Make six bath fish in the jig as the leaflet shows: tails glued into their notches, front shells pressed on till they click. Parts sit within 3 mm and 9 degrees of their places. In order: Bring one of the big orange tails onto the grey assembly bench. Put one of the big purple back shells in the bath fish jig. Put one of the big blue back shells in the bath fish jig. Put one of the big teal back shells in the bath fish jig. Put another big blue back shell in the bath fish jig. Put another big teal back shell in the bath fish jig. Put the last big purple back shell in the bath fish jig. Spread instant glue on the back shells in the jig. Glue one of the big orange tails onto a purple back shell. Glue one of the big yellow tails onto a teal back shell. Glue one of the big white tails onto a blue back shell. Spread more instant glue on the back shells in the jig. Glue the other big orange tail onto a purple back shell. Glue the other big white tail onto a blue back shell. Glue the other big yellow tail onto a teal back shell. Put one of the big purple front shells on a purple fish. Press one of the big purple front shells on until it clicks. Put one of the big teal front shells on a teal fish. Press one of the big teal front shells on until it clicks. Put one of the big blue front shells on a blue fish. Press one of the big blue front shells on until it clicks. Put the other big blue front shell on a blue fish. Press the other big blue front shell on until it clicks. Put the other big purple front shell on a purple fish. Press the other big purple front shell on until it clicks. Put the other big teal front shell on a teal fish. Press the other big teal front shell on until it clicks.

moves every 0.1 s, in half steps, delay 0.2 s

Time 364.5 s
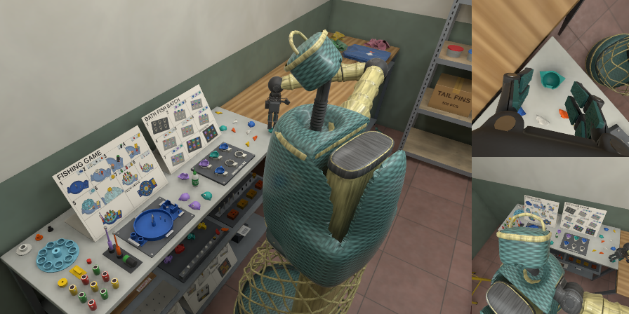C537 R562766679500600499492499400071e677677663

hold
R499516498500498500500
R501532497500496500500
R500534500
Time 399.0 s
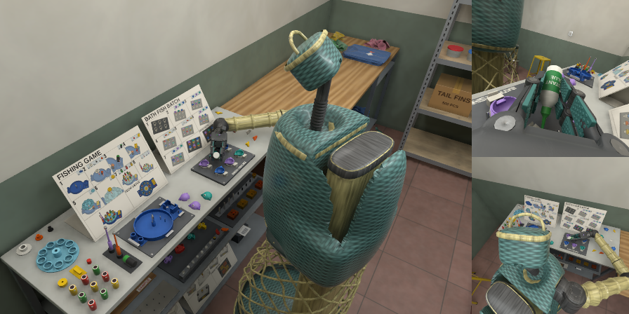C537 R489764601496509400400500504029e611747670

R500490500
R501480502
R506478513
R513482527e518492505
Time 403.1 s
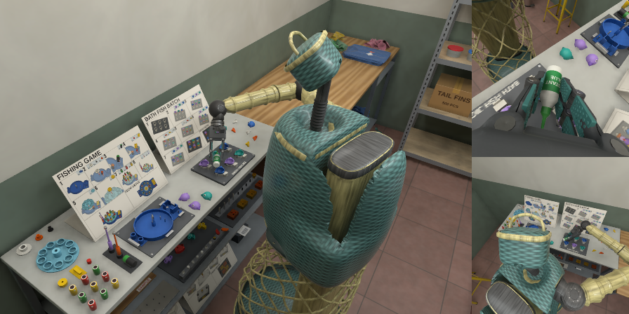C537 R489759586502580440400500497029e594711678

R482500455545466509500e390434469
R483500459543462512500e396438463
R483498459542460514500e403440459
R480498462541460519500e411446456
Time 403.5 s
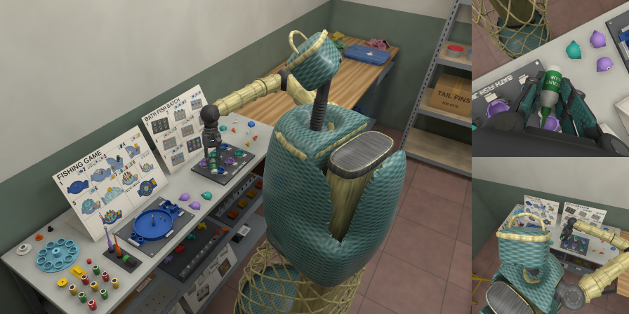C537 R485759576507596473403500475029e570696673

R480500464538460522500
R477498467537460524500
R477500472536460527500e438452454
R472502477532462530500e450464459
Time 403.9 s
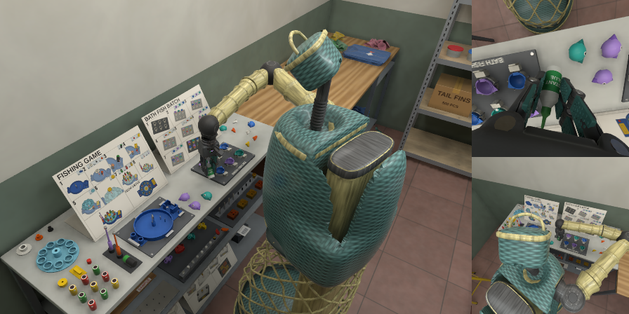C537 R481759568497600505416500446029e550684664

R470504484532466534500e457474463
R466510492530472537500e460482466
R464518499528478537500e463492470
R468522506525484532500e473504479
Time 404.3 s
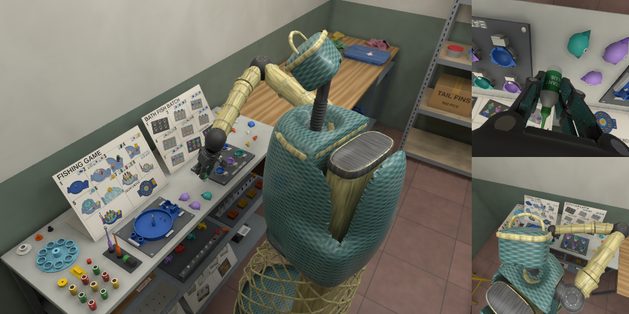C537 R475760564474594524432500426029e538675655

R477526507519490528500e476514482
R485524507512494519500
R491520505508498512500
R495518504
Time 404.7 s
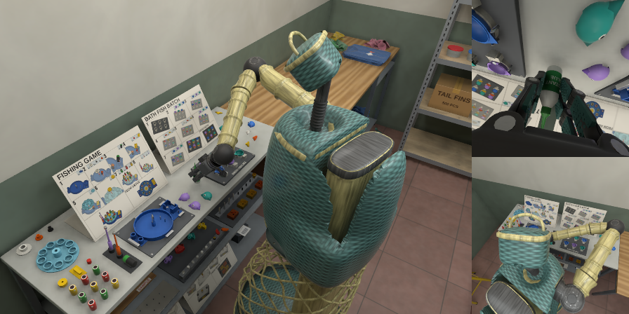C537 R468765564445575536445500417029e531675649

R499520503501500502500
R500516500
R500512500
R500508500
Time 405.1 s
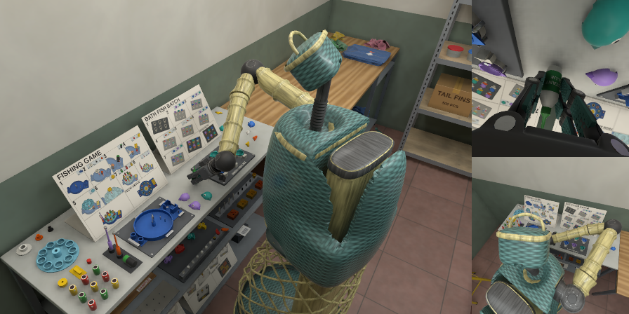C537 R466768565441571539446500416029e529678648

R502506499500500500527
hold
hold
hold
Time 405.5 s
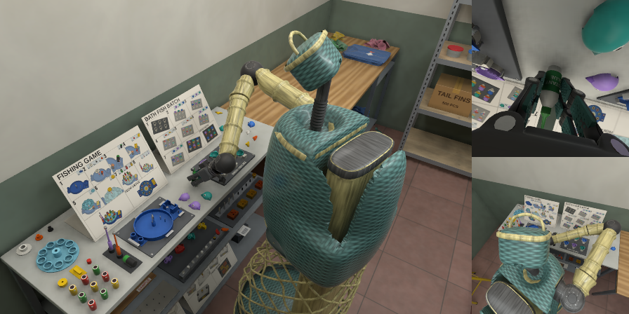C537 R466771565440571538446500416029e529679648

hold
hold
R506490494
R517478488
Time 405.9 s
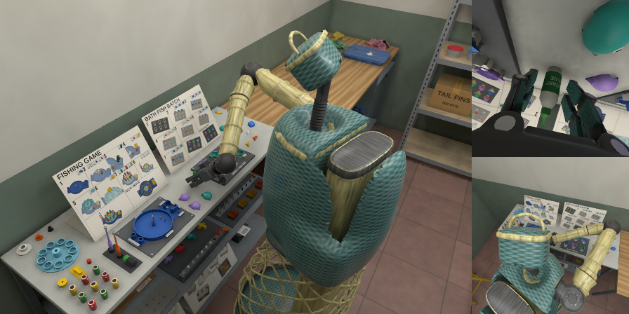C537 R466771565440571538446500416056e529679648

R528464481
R535456477500500500504
R522454485499500498500e507478502
R510454497499500496500
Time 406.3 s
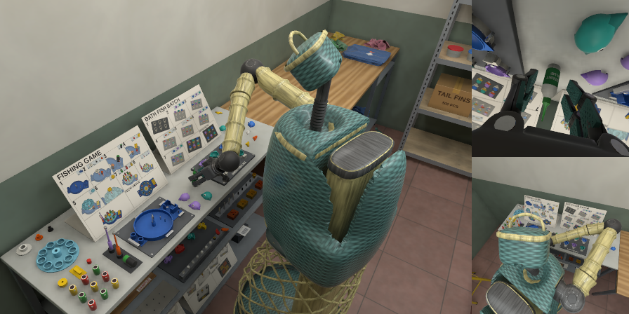C537 R471765561440571538446500416056e529676647

R505438509496500495500
R510422518493500492500
R530426543491500486500e587450550
R547442571491498484500e623464573
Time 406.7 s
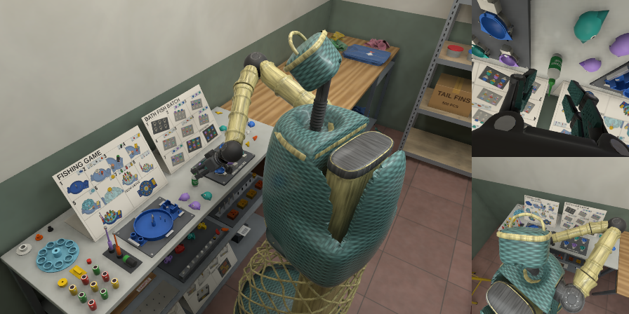C537 R474752562443573536446500416060e533669649

R560468590488496483500e648480580
R566488597488496483500e660494578
R566496599488496483500e665504566
R566500599490496480500e663508554
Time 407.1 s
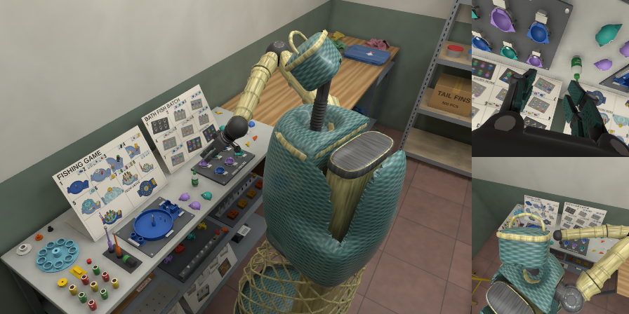C537 R485742578451582529448500415060e558660663

R567502601490496480500e661510538
R567502601490496480500e659514528
R566500599490494480500e654516517
R566500597490494480500e642516506
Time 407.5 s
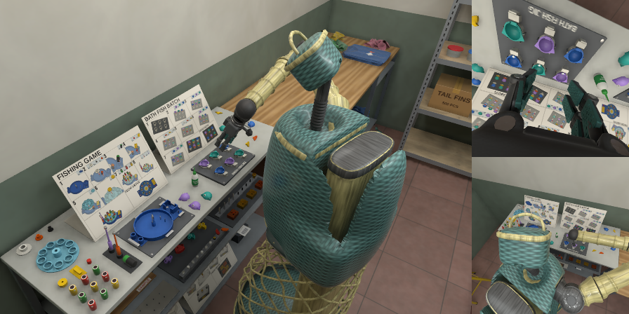C537 R498742597461589522451500413060e594662675

R566502597492494480500e630520499
R566500597492492480500e619522492
R566500599492492480500e607520488
R566500599492494481500e598518484
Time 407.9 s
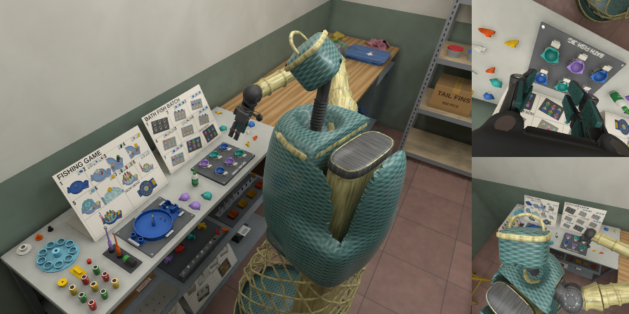C537 R515742621475596512456500410060e627666677

R566502599494494481500e585522484
R566504599494492481500e574522483
R564514597495492483500e560522483
R560530590497494482500e545522488
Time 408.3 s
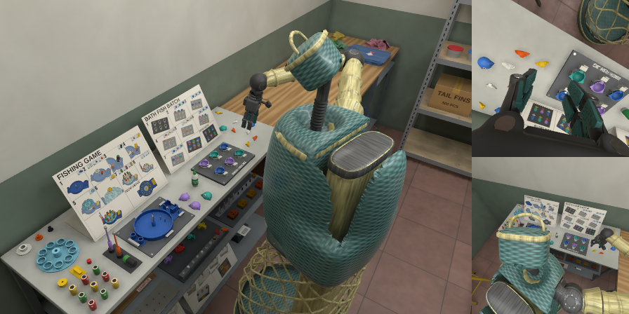C537 R530742643488599504462499408060e650672673

R544562568498496486500e522526495
R528590542499496490500e505532503
R512590519502498493500
R504576505
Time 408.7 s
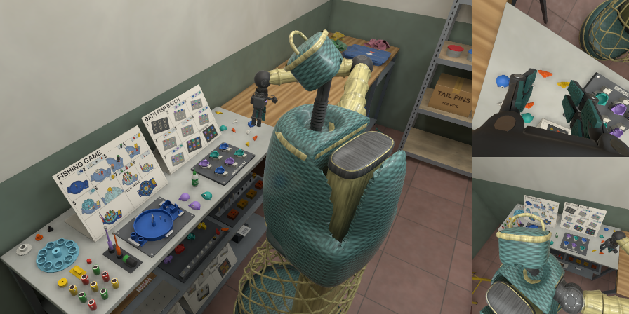C537 R541752661498600499466498406060e661677670

R499552498
R499532498
hold
R500504500
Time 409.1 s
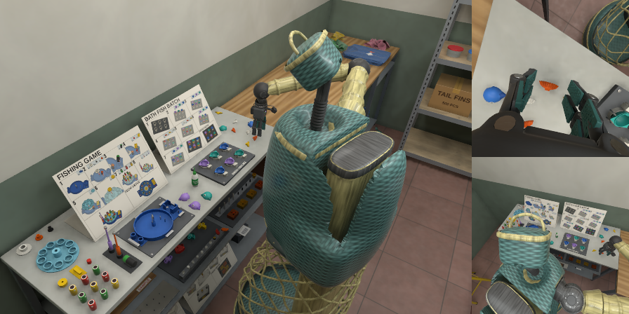C537 R543767662500600500466500406060e660682672

hold
hold
R499518498
R499536496
R499540498e495518504
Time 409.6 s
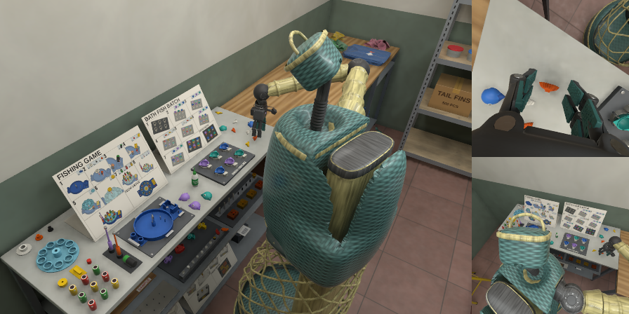C537 R543768662500600500466500406060e659682672

R498532501
R499524498
R499514498
hold
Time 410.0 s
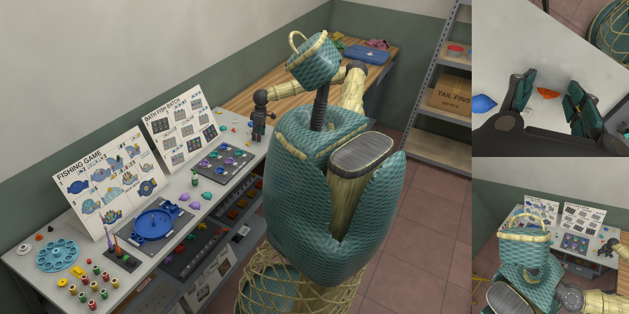C537 R542776662500600500466500406060e658685673

R500502500
R500502500500500500482
hold
hold
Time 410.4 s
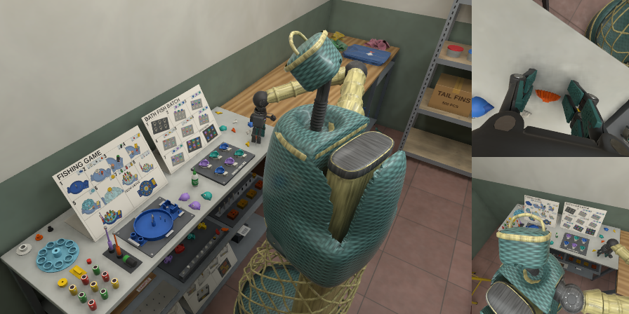C537 R542778662500600500466500406060e657686673

hold
hold
R500504500500500500493
hold
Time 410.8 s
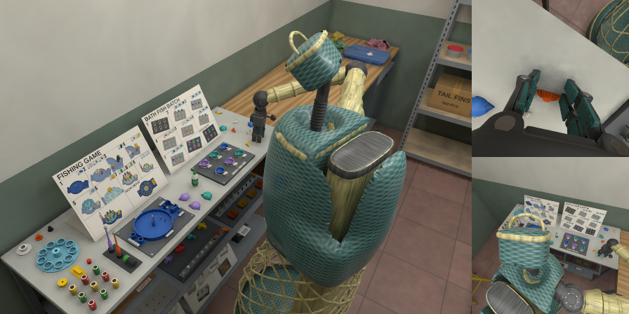C537 R542778662500600500466500406047e657685673

R500504500500500500504
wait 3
R500492500
R499478498
R497458497
R491442490
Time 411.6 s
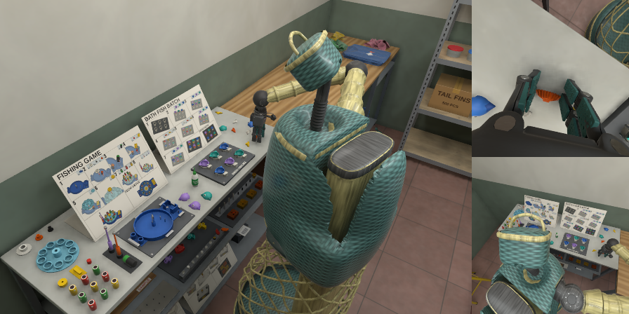C537 R542777662500600500466500406047e658685673

R474432470499504498500e483478505
R457432449499506498500e455472512
R443454430499506498500e434470518
R433476418500508500500e414476520
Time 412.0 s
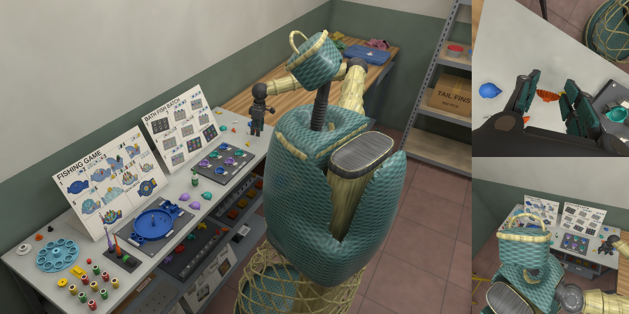C537 R539764658500600500464500407047e657681673

R429492413500508500500e402478520
R429498413498508501500e394482516
R429500413498508501500e395486514
R429500413498508501500e389486507
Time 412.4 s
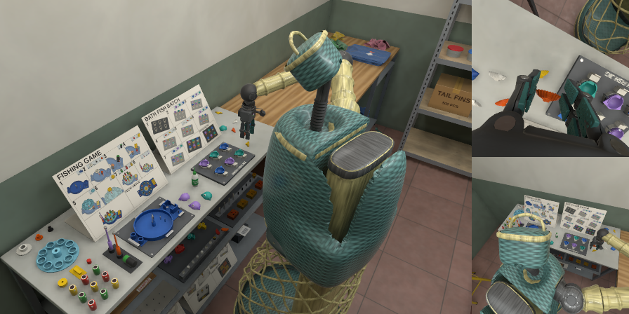C537 R524759640501600501459501409047e638675677

R429500413498508501500e385490502
R429500413499508503500e386490496
R429500413501508502500e384488490
R429500413500508500500e382492484
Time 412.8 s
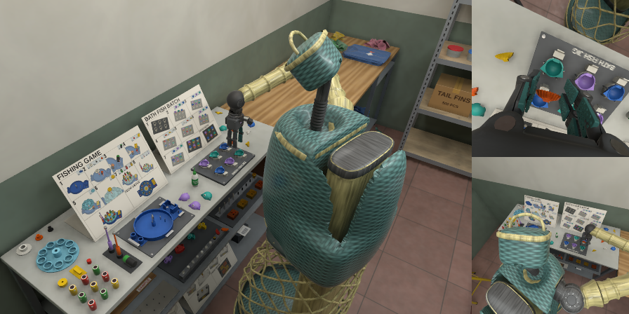C537 R509759621501600500453500412047e613672679

R428504416498506501500e385498479
R433508418499506503500e392500475
R443514432e409506476
R456518447501504502500e429512480
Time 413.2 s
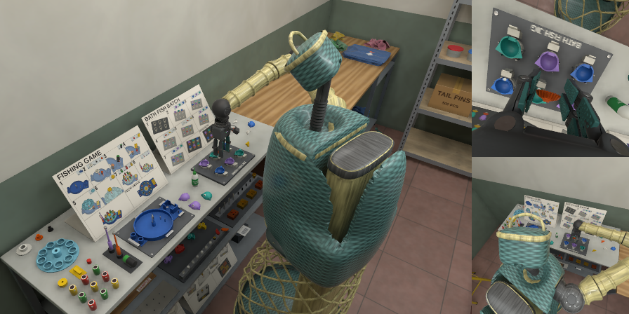C537 R493759602501600500448501414047e586670675

R472516465
R483510480498502501500
R493506492
hold
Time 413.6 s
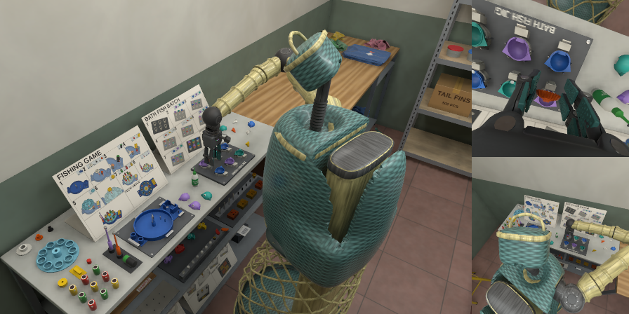C537 R484763591500600500446501416047e569671670

hold
hold
R500514500500498500500
R501528502
R499528503e494516500
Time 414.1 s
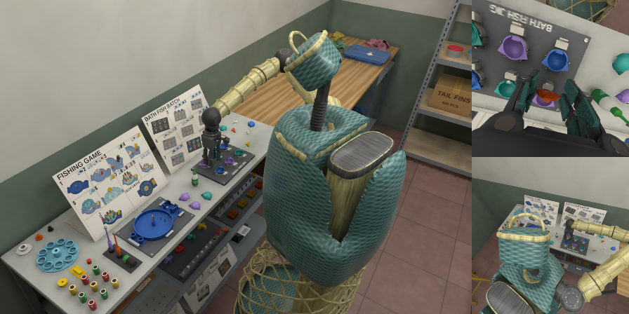C537 R484763591500600500446500416047e568672670

R498520501e496516501
R499516498e499512503
R500512500e498508501
R500508500e501504502
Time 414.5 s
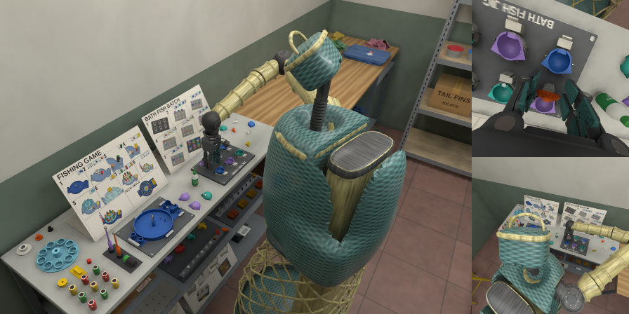C537 R484769591500600500447500415047e567675670

R500504500e497504499
R500502500
R500500500500498500511
hold
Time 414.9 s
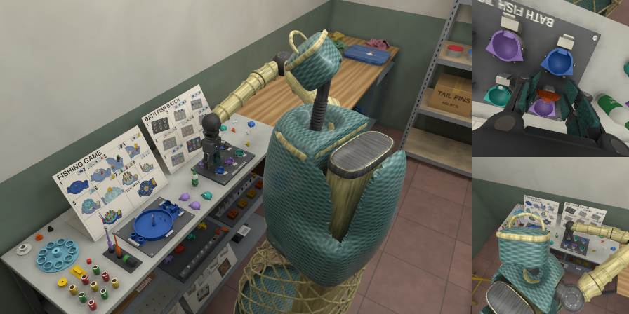C537 R484771591500600500447500415047e567676670

hold
hold
hold
hold
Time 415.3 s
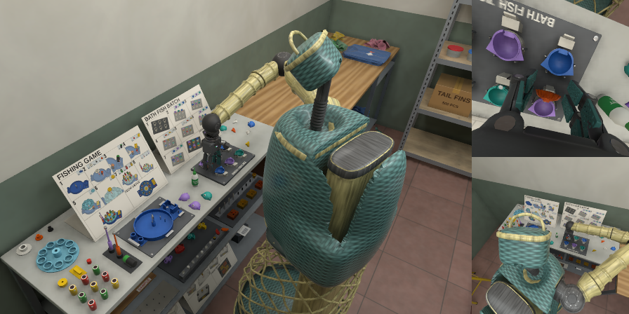C537 R484771591500600500447500415058e567676671

R500488500
R503476501
R513474515e525486507
R529476533500496500503e548488514
R549480558500488500500e584490526
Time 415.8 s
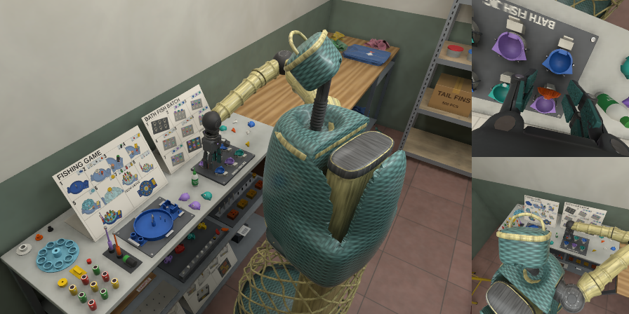C537 R484768592500600500447500415058e567674670

R563484575500482500500e606498530
R570490583500480500500e615498525
R572496582500478500500e617502520
R572500582501476497500e614506515
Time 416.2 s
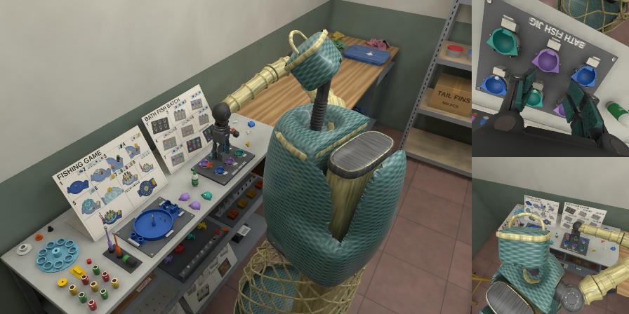C537 R496764605500600500456499410061e585672675

R570500583501474497500e612508509
R568500584500474500500e616510504
R570502583500476500500e615510498
R570504583502476499500e606512492
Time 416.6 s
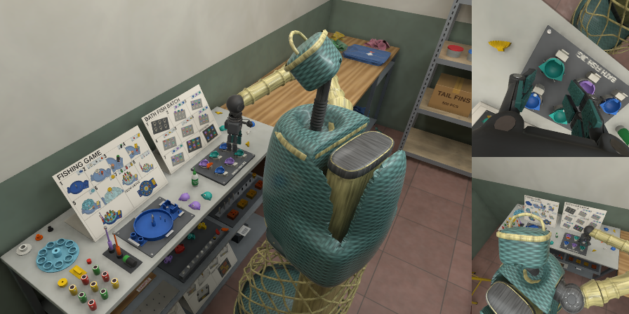C537 R512763624500600499474499403061e611674679

R567508580502478499500e599514488
R556514566501482497500e581518490
R543518550501486497500
R527516533502492499500
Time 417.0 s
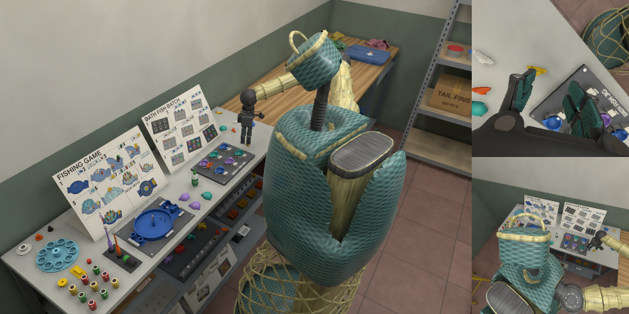C537 R527765642499600499491499400061e636677677

R514510519502496499500
R507504508
R501502502
hold
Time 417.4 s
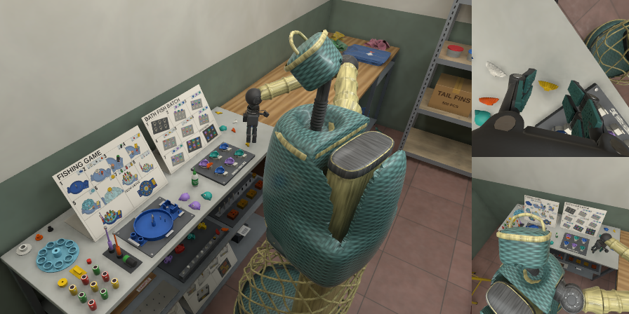C537 R532768649500600500497500400061e646679676

hold
R499518498
R501536497
R501540497
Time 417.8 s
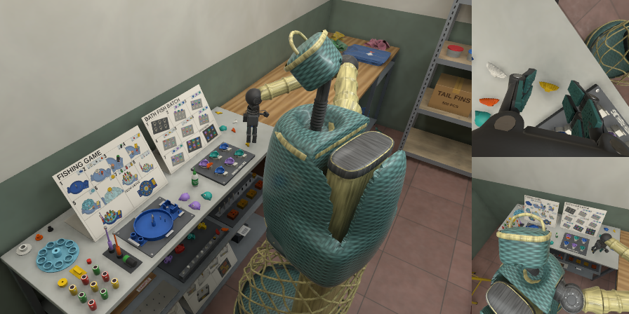C537 R532768649500600500497500400061e646679676

R499534498e495520504
R499524498
R500516500
hold
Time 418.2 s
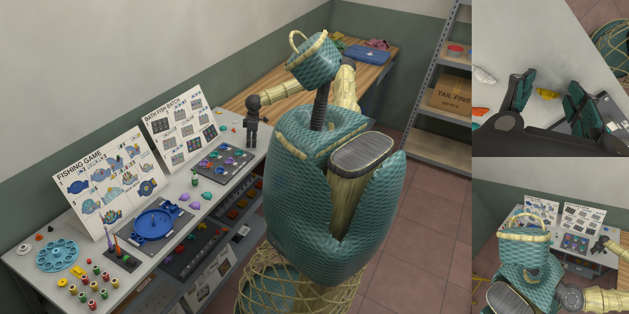C537 R532777649500600500497500400061e644683677

hold
R499502498
R499502498500500500490
R499502498500500500490
R499502498500500500490
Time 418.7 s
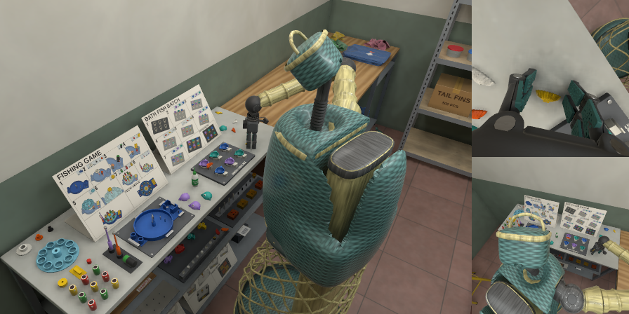C537 R533778649500600500497500400061e644683677

R500504500500500500491
hold
hold
hold
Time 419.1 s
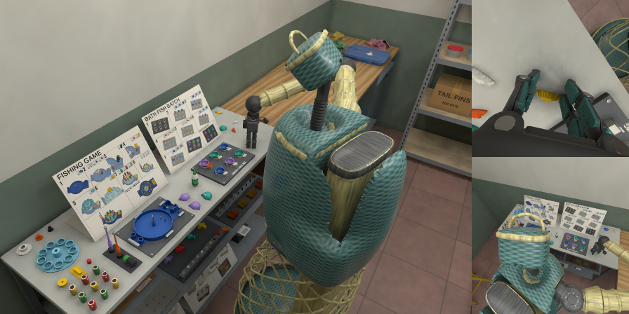C537 R533778649500600500497500400047e644683677

R497504499500500500493
hold
R498504501500500500504
hold
hold
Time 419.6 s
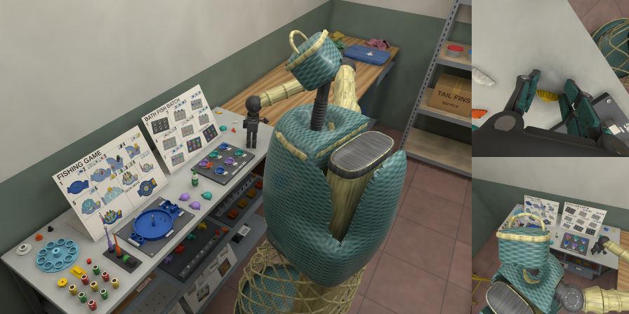C537 R533778649500600500497500400047e644683677

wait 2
R500492500
R497478499
R496458495500502500500
R491444490500506500500
R475432472499514498500e478476503
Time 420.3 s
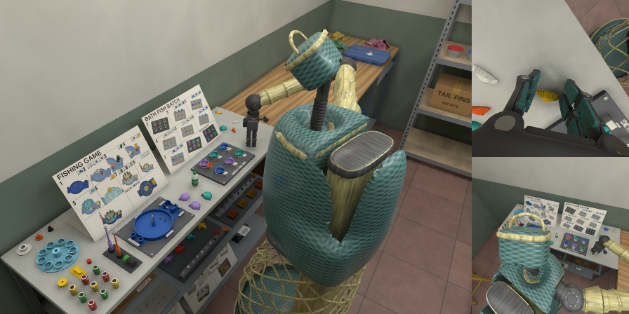C537 R532775649500600500497500400047e644682676

R456432453499524498500
R439452437500528500500
R426476425500530500500e399472511
R424492419500530500500e387482508
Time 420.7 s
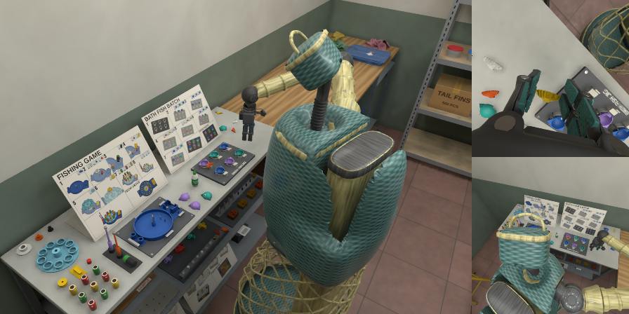C537 R527762643500600500486500401047e639676677

R424500419498530501500e386488504
R425504421498528501500e384490498
R428508422498526501500e387494493
R440514435500522500500e405502492
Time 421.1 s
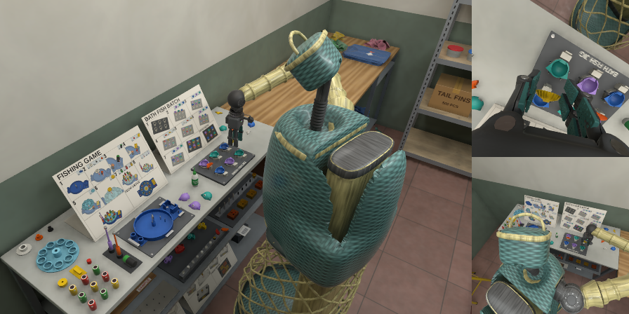C537 R511759626500600500464500407047e615671678

R455516451501516502500e428506491
R471516467499510503500
R481512481
R491506492
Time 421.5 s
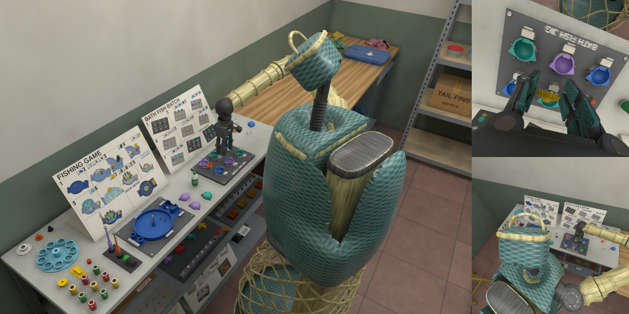C537 R497762610501600500448501415047e593671677

hold
hold
R502514499
R500528500
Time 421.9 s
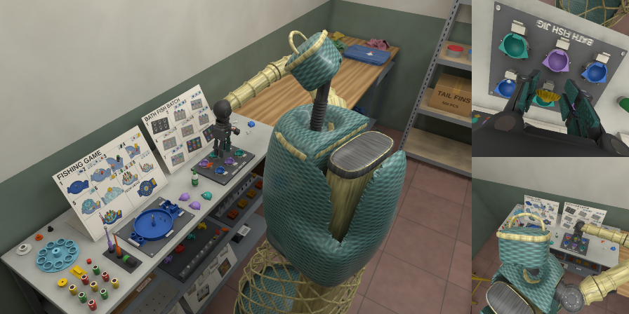C537 R495763609500600500447500415047e589671676

R500530500e494518502
R500522500e497518503
R502516499
R500512500
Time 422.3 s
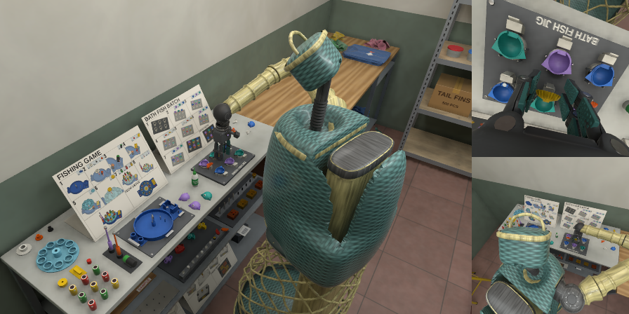C537 R495769609500600500447500415047e588673676

R499508498
R500504500
hold
R500502500500500500511
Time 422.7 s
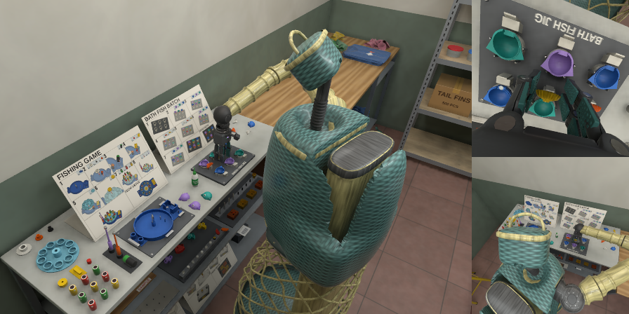C537 R495771609500600500447500415047e588675677

hold
hold
hold
hold
